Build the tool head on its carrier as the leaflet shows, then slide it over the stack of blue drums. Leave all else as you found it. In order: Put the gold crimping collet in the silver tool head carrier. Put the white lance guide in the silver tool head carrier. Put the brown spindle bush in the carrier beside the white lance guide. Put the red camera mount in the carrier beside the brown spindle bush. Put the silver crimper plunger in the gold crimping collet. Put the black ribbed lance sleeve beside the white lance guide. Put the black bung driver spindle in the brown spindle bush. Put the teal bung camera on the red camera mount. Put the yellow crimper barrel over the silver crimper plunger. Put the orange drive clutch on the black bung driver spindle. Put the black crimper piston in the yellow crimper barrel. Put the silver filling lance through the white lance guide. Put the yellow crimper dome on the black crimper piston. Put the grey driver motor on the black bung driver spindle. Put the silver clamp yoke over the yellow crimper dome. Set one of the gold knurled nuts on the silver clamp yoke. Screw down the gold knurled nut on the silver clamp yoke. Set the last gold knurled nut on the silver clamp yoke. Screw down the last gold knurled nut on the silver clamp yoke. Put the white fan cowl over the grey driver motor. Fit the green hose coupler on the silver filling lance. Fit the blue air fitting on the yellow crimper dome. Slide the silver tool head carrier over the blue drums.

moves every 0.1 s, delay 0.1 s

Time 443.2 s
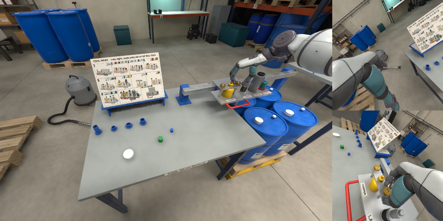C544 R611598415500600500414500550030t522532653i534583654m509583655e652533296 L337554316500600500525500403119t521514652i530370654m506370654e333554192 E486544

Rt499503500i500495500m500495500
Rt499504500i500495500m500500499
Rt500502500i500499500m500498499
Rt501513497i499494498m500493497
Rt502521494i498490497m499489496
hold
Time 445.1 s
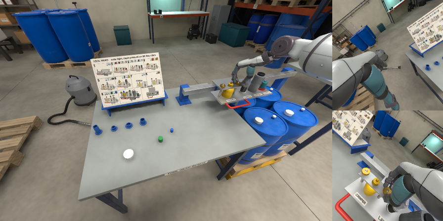C544 R611598415500600499455501589019t518537653i534576654m509577654e658533286 L337554316500600500524500403119t521514652i530370654m506370654e333554192 E486544

R501501500500533499500t509528490
R501501500500532499500
R501500500500523499500
R501500500500511500500t512527491i497486495
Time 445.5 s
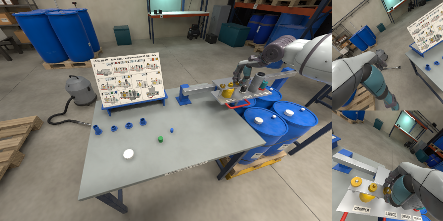C544 R611598415500600500501500600018t515538652i534576654m509577655e659532285 L337554316500600500525500403119t521514652i530370654m506370654e333554192 E486544

hold
Rt514528491i497485495
hold
R500500500499513499500t515528490e497504506 Le500501500
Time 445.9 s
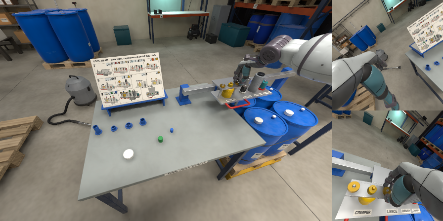C544 R611598415499600501510500599018t516538652i535577655m509575654e659532285 L337554316500600500525500403119t521514652i530370654m506370654e333554192 E486544

R499501500499530499500
R498501500499534500500i496483493m500490495
R497500500500521499500t514527490i495481493m500494497
hold
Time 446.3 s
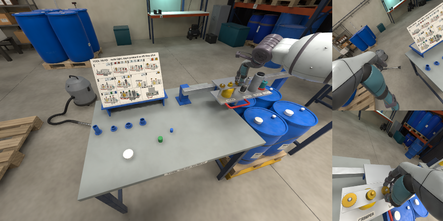C544 R612598415500600501546500589013t516540651i534578655m509569651e656533289 L337554316500600500525500403119t521514652i530370654m506370654e333554192 E486544

R495500501t516526491i497480493m500497499
hold
R495500502t510516495i498488496m500499499
Rt501503500i498498500m499500500
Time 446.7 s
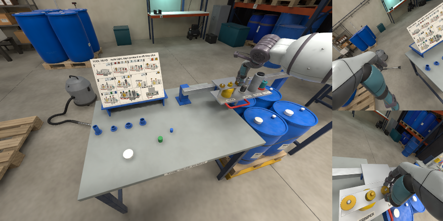C544 R612598415501600501547499588013t517540652i535579655m509568651e655533290 L337553316500600500525500403119t521514652i530370654m506370654e333554192 E486544

Rt499500500i499501500m500501500
Rt501500500m500501500
Rt502500500i500501500m501501500
Rt502499500i500501500m500502500
Rt502496500i500504500m500505501
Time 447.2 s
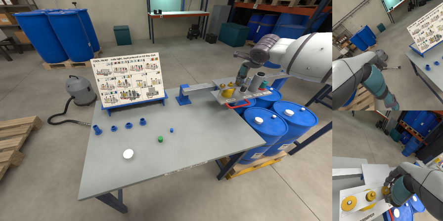C544 R612598415501600500547499588016t514538652i534580655m508569651e655533290 L337553316500600500525500403119t521514652i530370654m506370654e333554192 E486544

Rt505491500i500508499m501515501
Rt507487501i500510500m501519502
Rt505487501i500510500m501523502
Rt502489501i500510500m500514501
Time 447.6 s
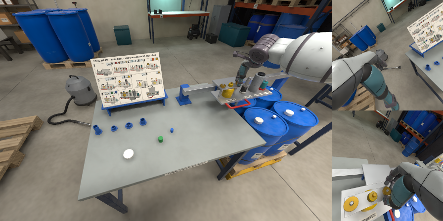C544 R611598415501600500547499588036t519529652i534588655m509584653e655533290 L337554316500600500525500403119t521514652i530370654m506370654e333554192 E486544

Rt500490501i500510500m500509501
Rt500490500i500510500m500507500
Rt500490500i500510500m500509500
Rm500508500
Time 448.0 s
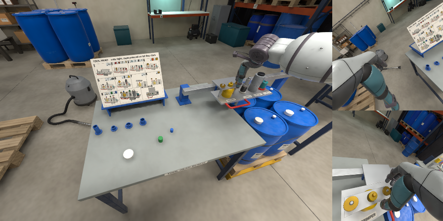C544 R611598415500600500547500588068t521514653i534603655m509602654e655533291 L337554316500600500525500403119t521514652i530370654m506370654e333554192 E486544

hold
hold
hold
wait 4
R500498500
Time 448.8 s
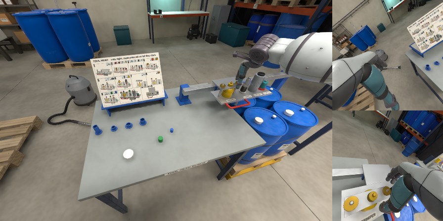C544 R611598415500600500547500588079t521509653i534607655m509608654e655533291 L337554316500600500525500403119t521514652i530370654m506370654e333554192 E486544

R500493500
R499486500
R499480499
R494478495500499500500
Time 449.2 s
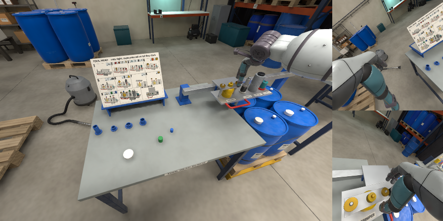C544 R611594415500600500547500588079t521509653i534608655m509608654e655532290 L337554316500600500525500403119t521514652i530370654m506370654e333554192 E486544

R483481487500497500500
R472487478499495500500
R463492471499494500500e504498494
R458496467500494500500e503498496
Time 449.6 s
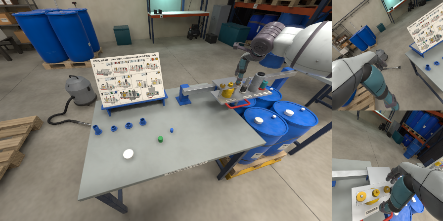C544 R602586408500600500542500591079t521509653i534608655m509608654e656532289 L337554316500600500525500403119t521514652i530370654m506370654e333554192 E486544

R457500466499494500500e502499498
R457503466499494501500e500500501
R456504467499494501500e499499502
R456506468499494500500e497499506
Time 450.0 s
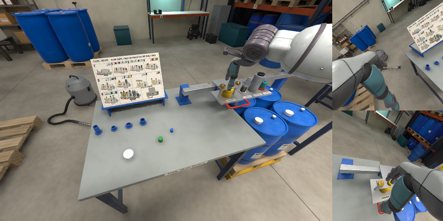C544 R583587394500600501534499594079t521509653i534608655m509608654e657532287 L337554317500600500525500403119t521514652i530370654m506370654e333554192 E486544

R455509469499494500500e494498510
R455511471499494501500e492498513
R454513473499494501500e490498516
R454515473499493500500e487498519
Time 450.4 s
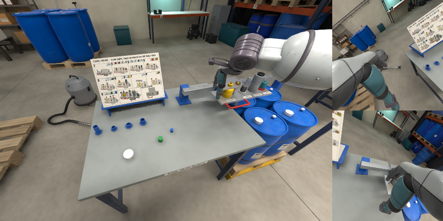C544 R564590381500600501526499597079t521509653i534608655m509608654e655531291 L337554316500600500525500403119t521514652i530370654m506370654e333554192 E486544

R455516474499493500500e485497521
R455517475499494500500e482497524
R454519476499494501500
R454520477499494501500
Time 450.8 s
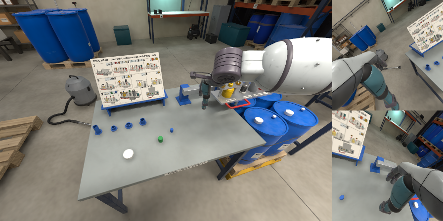C544 R544597370501600500517500599079t521509653i534608655m509608654e648529300 L337553316500600500525500403119t521514652i530370654m506370654e333554192 E486544

R454520478500494500500e473502530
R455521478500494500500e469502531
R454521479500494500500e466504532
R455522479499494500500e465506531
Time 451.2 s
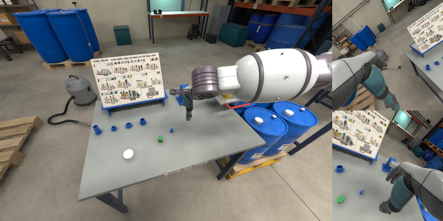C544 R522607359501600500507500600079t521509653i534608655m509608654e633531316 L337554316500600499525499403119t521514652i530370654m506370654e333554192 E486544

R454521481500493501500e463508529
R455523480500493501500e460509528
R455524480500494501500e458514527
R455524481500494500500e456515526
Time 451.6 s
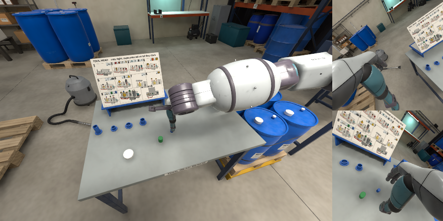C544 R502617351500600500497500600079t521509653i534608655m509608654e615535329 L337554316500600500525500403119t521514652i530370654m506370654e333554192 E486544

R455524481500494500500e454516524
R455524481500494500500e453516522
R454523481500494501500e453516519
R454524481500494501500e453518516
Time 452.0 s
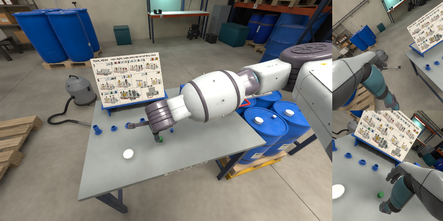C544 R485626344501600500489500599079t521509653i534608655m509608654e600540337 L337553316500600499525499403119t521514652i530370654m506370654e333554192 E486544

R455524481500494501500e453519513
R456525481500493500500e452521510
R455524481500493500500e453520508
R457523482500494501500e455519505
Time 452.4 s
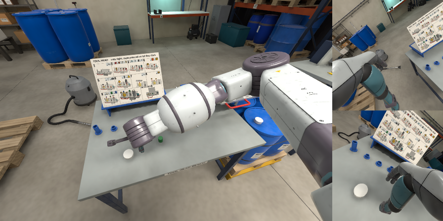C544 R463638335501600500479500598079t521509653i534608655m509608654e573550344 L337554316500600499525499403119t521514652i530370654m506370654e333554192 E486544

R463522484500495501500e461519502
R472518488500496501500e471516500
R483512493e483509500
R493507497500499501500
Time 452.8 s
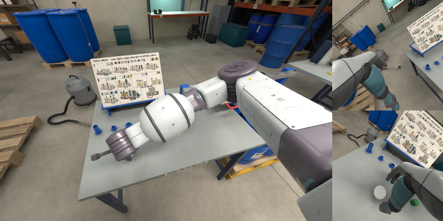C544 R451645330501600500473500596079t521509653i534608655m509608654e562556344 L337554316500600500525500403119t521514652i530370654m506370654e333554192 E486544

hold
R500501500
hold
hold
hold
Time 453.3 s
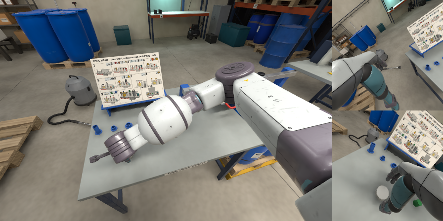C544 R450647329500600500473500596079t521509653i534608655m509608654e560557344 L337553316500600500525500403119t521514652i530370654m506370654e333554192 E486544

hold
hold
R500499500
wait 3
R498510502t500504500i500498500m500497500
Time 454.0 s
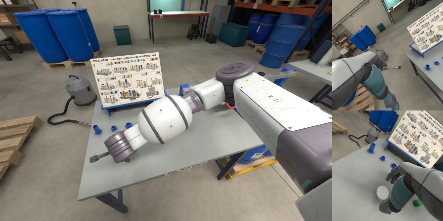C544 R450646329500600500473500596079t521509653i534608655m509608654e560557344 L337553316500600500525500403119t521514652i530370654m506370654e333554192 E486544

R496519503t500506500i500494500m500494500
R496522502i500491500m500491500e494512498
R498517501t500504500i500495500m500495500
R500510500t500504500i500495500m500495500
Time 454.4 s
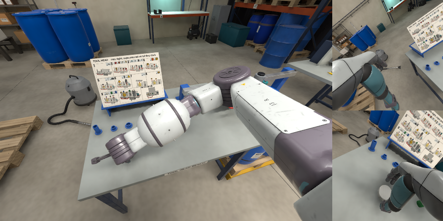C544 R448653330500600500473500596068t521514653i534602655m509602654e558561344 L337553316500600500525500403119t521514652i530370654m506370654e333554192 E486544

Ri500496500m500496500
Rt500503500
Ri500499500m500499500
Rt501500500i500499500m500499500
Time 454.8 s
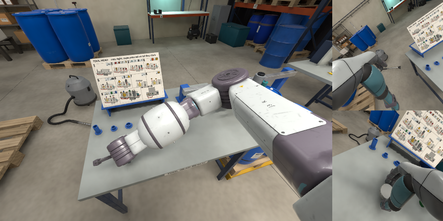C544 R448655330500600500473500596058t521518653i534596655m509596654e558562343 L337553316500600500525500403119t521514652i530370654m506370654e333554192 E486544

Rt500503500i500495500m500496500
Rt500505500m500495500
Ri500495500m500495500
Rt500505500i500494500m500495500
Rt500499500m500495500
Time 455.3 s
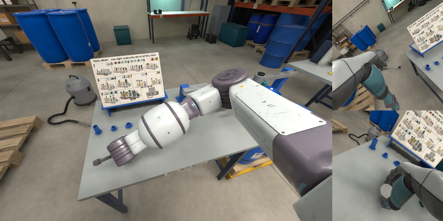C544 R448655330500600500473500596049t521522653i534591655m509591654e558562343 L337553316500600500525500403119t521514652i530370654m506370654e333554192 E486544

Rt500504499i500498499m500499499
Rt501513498i499496499m500497499
Rt502521496i499494498m499494498
Ri499492499m499492498
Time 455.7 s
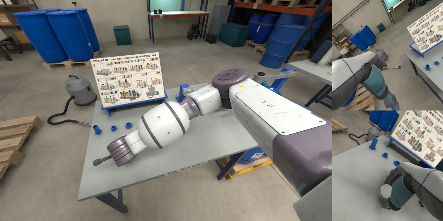C544 R448655330500600500473500596047t521523653i534590655m509590654e558562343 L337554316500600500525500403119t521514652i530370654m506370654e333554192 E486544

Rt501519496i499490498m500490497
Rt501518497i499489498
hold
hold
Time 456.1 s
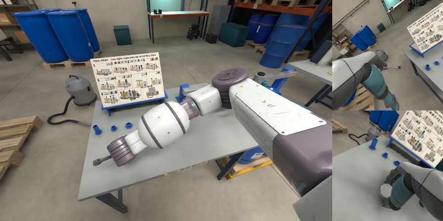C544 R448655330500600500473500596045t522524653i534590655m509590654e558562343 L337554316500600500525500403119t521514652i530370654m506370654e333554192 E486544

R500493500
R500485500
R500479500e502485503
R500479500
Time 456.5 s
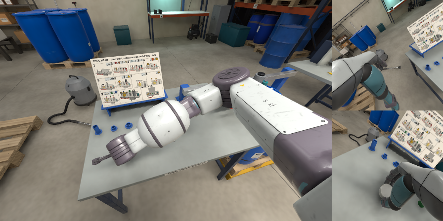C544 R448652330500600500473500596045t522524653i534589655m509590654e559561344 L337554316500600500525500403119t521514652i530370654m506370654e333554192 E486544

R500486500
hold
hold
hold
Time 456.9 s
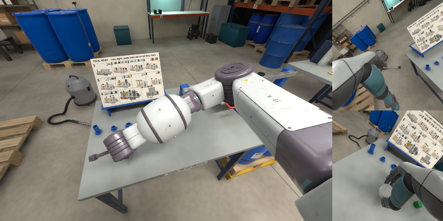C544 R448646330500600500473500596045t522524653i534589655m509590654e559557344 L337553316500600500525500403119t521514652i530370654m506370654e333554192 E486544

R507495503
R516489508
R528482514e534482500
R538479518e545476498
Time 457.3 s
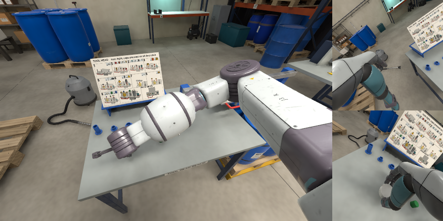C544 R453643332500600500473500596045t522524653i534589655m509590654e563555344 L337554316500600500524500403119t521514652i530370654m506370654e333554192 E486544

R544476521e553476494
R545476522e555478490
R545476523e556478487
R545477522e555477484
